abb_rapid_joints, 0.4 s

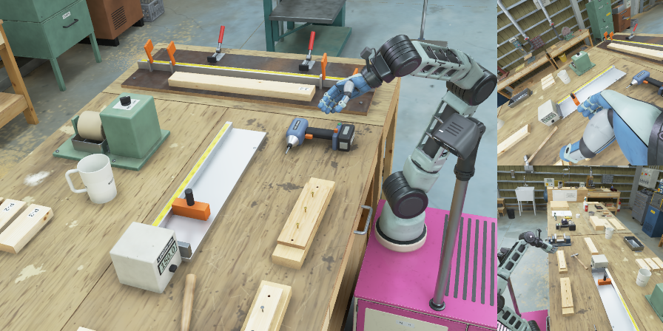R joints -26 -24 27 86 -19 73 124, 455 261 1353, 40 76 -51, 72 -61 -34, 60, tips 13 3 105, 18 76 106, 3 76 105, -10 76 102, -23 77 91. Camera 177 1438 2076, 33 -73 -60, -93 -35 -9
MoveAbsJ [-26.3,-24.5,27.4,86.0,-19.3,72.8,124.0], vmax, fine, tool0;
g_MoveTo 59.8;
Set_thumb [12.5,3.2,104.6];
Set_index [17.7,75.5,105.6];
Set_middle [3.4,75.6,105.3];
Set_ring [-10.5,76.3,102.2];
Set_little [-23.5,77.4,90.8];

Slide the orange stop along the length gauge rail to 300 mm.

MoveAbsJ [-23.0,-19.9,24.4,90.2,-20.8,67.1,123.8], vmax, fine, tool0;
g_MoveTo 60.1;
Set_thumb [12.6,2.9,104.6];
Set_index [17.6,75.1,105.6];
Set_middle [3.4,75.8,105.3];
Set_ring [-10.5,76.4,102.3];
Set_little [-23.4,77.3,90.9];
